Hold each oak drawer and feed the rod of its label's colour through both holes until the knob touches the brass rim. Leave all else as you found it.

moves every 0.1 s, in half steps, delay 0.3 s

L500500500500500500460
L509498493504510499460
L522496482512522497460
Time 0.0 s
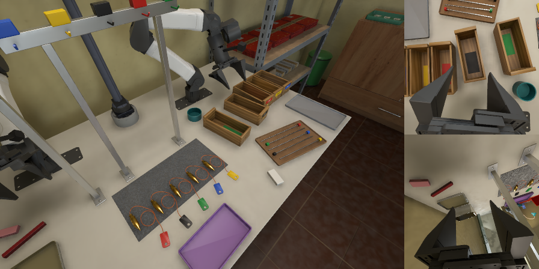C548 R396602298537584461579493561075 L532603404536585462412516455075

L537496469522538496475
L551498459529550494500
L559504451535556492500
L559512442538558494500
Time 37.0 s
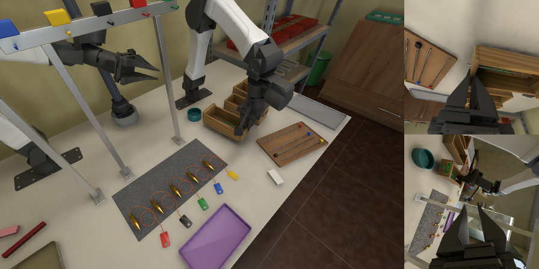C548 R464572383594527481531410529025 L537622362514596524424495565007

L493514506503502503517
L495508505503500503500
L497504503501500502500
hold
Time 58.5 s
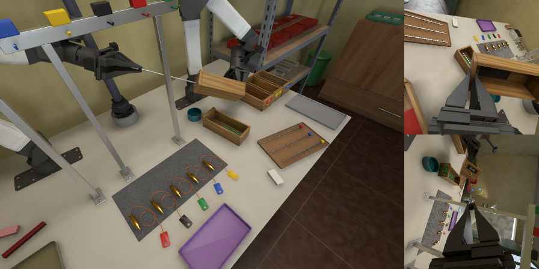C548 R451568384596525485528406522011 L531598388486552416406466495007

hold
R516506498499500498500 L493492498496498509500
R534516501 L498492499496498507500
R564520507501500496500
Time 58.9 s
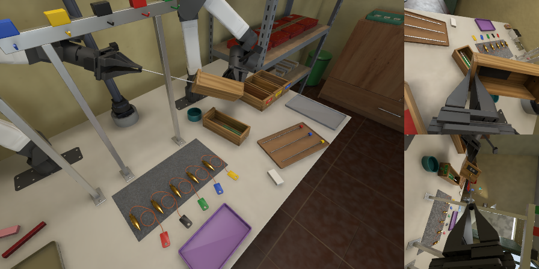C548 R451568384596525485528406522011 L530598387485552416406466496007

R589522513
R604528509
R607528506503500497500
R609526505 L497490497
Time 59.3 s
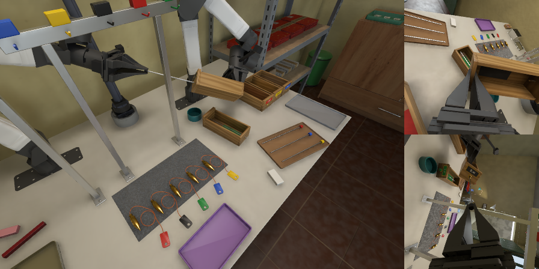C548 R458570384596524484527406523011 L530598388485552416406466496007

R607524506
R591518506
R568510504
R542502503
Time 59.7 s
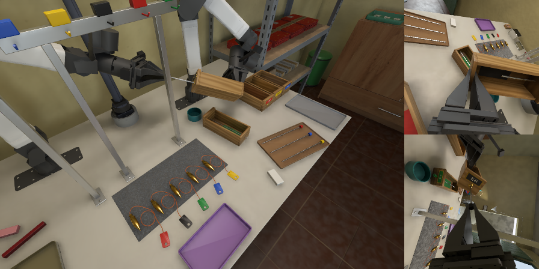C548 R477577385596524485527406522011 L530598387485552416406466496007

R525496499
hold
R510492499
L496490499
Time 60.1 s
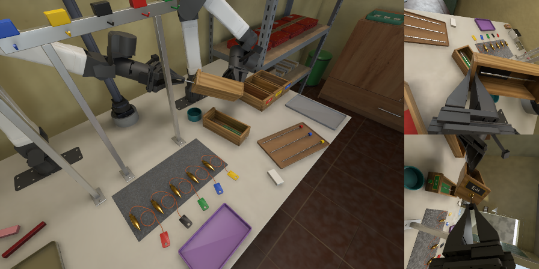C548 R484580386596524485527406522011 L530598388485552416406466496007

R506492500499502498500 L486488502498496507500
R504494499 L476488504497496505500
L472488504
L471490502
L477490498499498504500
L481492497
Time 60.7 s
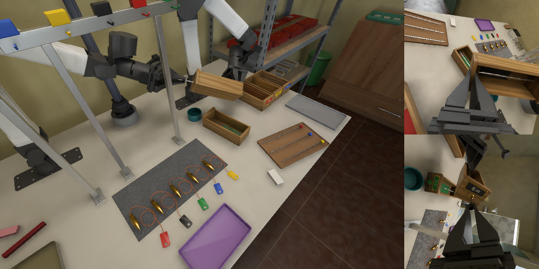C548 R484579386596524485527406522011 L529598388486551415406466494007

L482494495500502506500
L481496493498504509500
L484498494497502511500
L485498498497500511500
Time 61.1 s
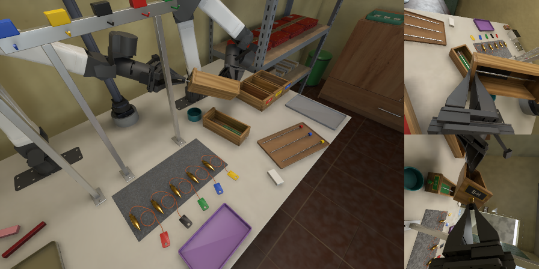C548 R484580386596524485527406522011 L527597388487551415406466494007

L484496500499498511500
L484494500498498509500
L482488497500502506500
L483486492499506504500
L479490491498506509500
L477494492497506513500
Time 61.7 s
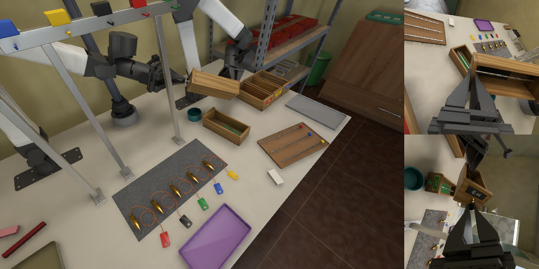C548 R484580386596524485527406522011 L526597388487551415406466494007

L478492496497502513500
L482490501499498511500
L482490501
hold
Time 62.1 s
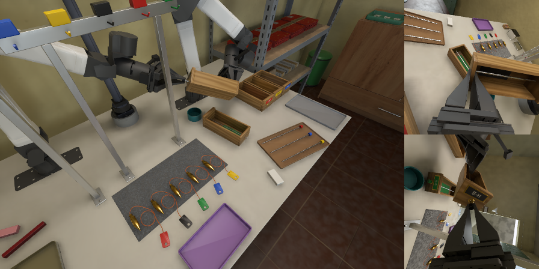C548 R484580386596524485527406522011 L525597387485551415406466496007

hold
hold
R512496499 L489492497
R521496500 L491492498496498509500
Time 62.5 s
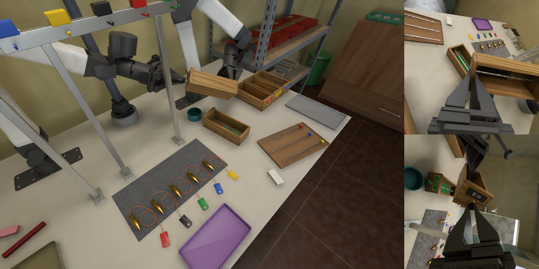C548 R484580386596524485527406522011 L525596388486552415406466495007

R525498501499502496500
R525498501
R519496501 L491490496
L491490496496500509500
R516494500
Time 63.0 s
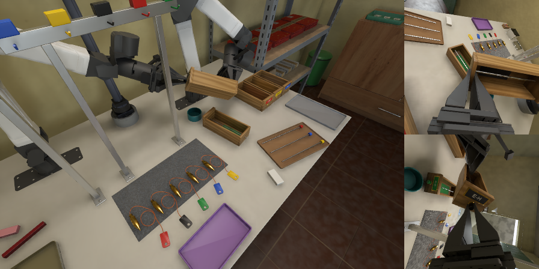C548 R486580386596524485527406522011 L525596388486552415406466495007

hold
R514494498501500498514
R510494499
R502496499501502498500
R490494503
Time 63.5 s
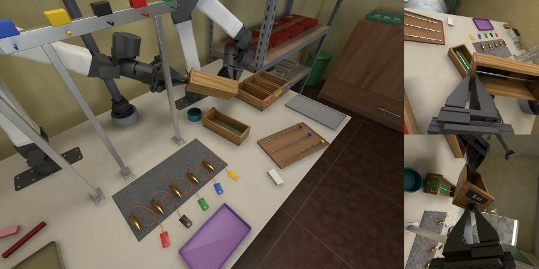C548 R487580386596524485527407523012 L525597388487552416406467495007

R478490504502500499500
R471490502
R468490498500500500500
R477494498 L491490496
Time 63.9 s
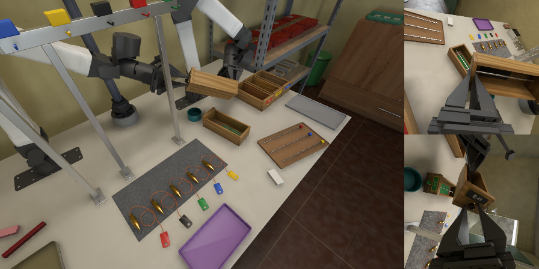C548 R486580387596524485527406523025 L525596388486552416406466495007

hold
hold
hold
R472496495 L495490497496498507500
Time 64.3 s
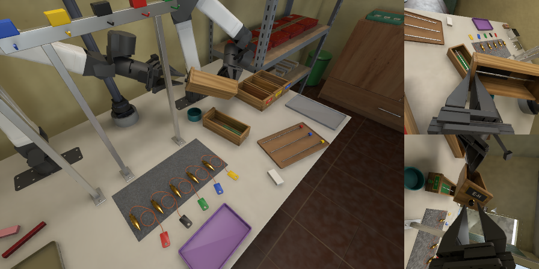C548 R483579387596523485526406523025 L525596388486552415406466495007

R451490495 L498488499495498505500
R431482492
R426478489 L499490496497498505500
R430480488 L513498494501506502500
R440486487 L527506493505516495500
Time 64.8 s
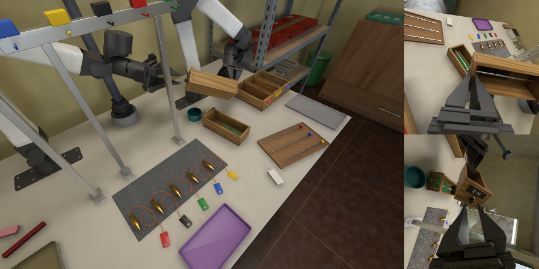C548 R478578387596524485527406523025 L525596388486552415406467495007

R460494490 L532514487511532487500
L525520485517544479500
R488502495 L520524482520552474500
L520524482522554473500
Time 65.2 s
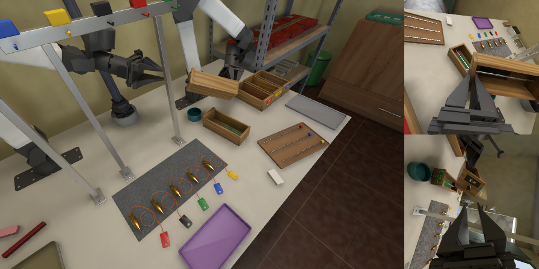C548 R469574386596523485526406522025 L526597388484553417405469499007

L520524482522554473500
L519522485521554471500
L511520489522556473500
L506516492522558475500
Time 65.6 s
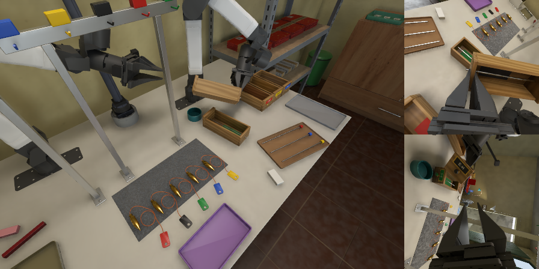C548 R467574386596523485526406523025 L530602386471566431404483524007

L501512498520560476500
L497508503521560478500
L490502509521562478500
L487496514519562478500
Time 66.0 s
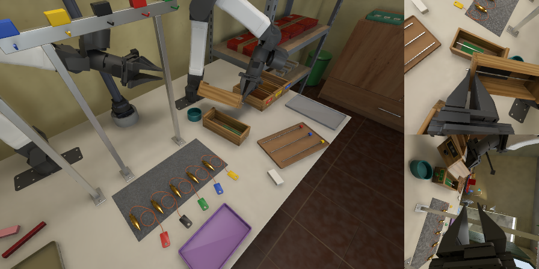C548 R467574386596523485526406523025 L533607384465582455418496557007

L483484519517564479500
L482474526515566479500
L479468529513566480500
L478466533511568480500
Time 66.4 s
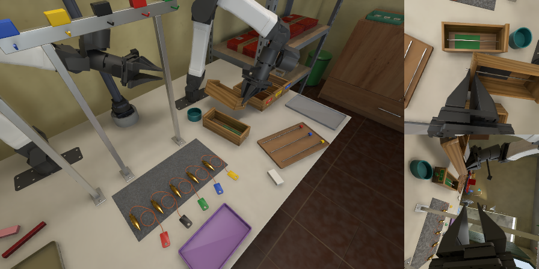C548 R467574386596523485526406523025 L533609385466591475440500580007

L477468536509570481500
L479470535505570482500
L483478536504570484500
L485484535503570487500
